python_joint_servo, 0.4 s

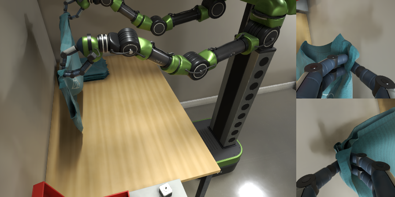R joints 2 70 57 -10 -36 -154, 967 -251 1332, 81 8 -58, -57 31 -76, 2, tips 0 -10 144, 12 9 147, -12 9 146. L joints 9 72 54 21 -34 152, 968 334 1328, 81 9 -59, 59 -17 79, 0, tips 0 12 145, 12 -4 147, -12 -5 146. Torso joints 579. Base. Camera 874 994 1716, -22 -74 -64, -96 28 1
right.servo_j([0.038, 1.229, 1.003, -0.181, -0.623, -2.696])
right.gripper.move(0.002)
right.move_thumb(0.000, -0.010, 0.144)
right.move_index(0.012, 0.009, 0.147)
right.move_middle(-0.012, 0.009, 0.146)
left.servo_j([0.159, 1.248, 0.946, 0.374, -0.592, 2.646])
left.gripper.move(0.000)
left.move_thumb(0.000, 0.012, 0.145)
left.move_index(0.012, -0.004, 0.147)
left.move_middle(-0.012, -0.005, 0.146)
torso.move(0.579)
base.move(0.000, 0.000, 0.000)

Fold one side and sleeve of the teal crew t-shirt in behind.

right.servo_j([0.039, 1.267, 0.856, -0.247, -0.443, -2.607])
right.gripper.move(0.000)
right.move_thumb(0.000, 0.020, 0.125)
right.move_index(0.012, -0.021, 0.131)
right.move_middle(-0.012, -0.017, 0.132)
left.servo_j([0.155, 1.297, 0.778, 0.522, -0.415, 2.480])
left.move_thumb(0.000, -0.022, 0.123)
left.move_index(0.012, 0.022, 0.130)
left.move_middle(-0.012, 0.022, 0.131)
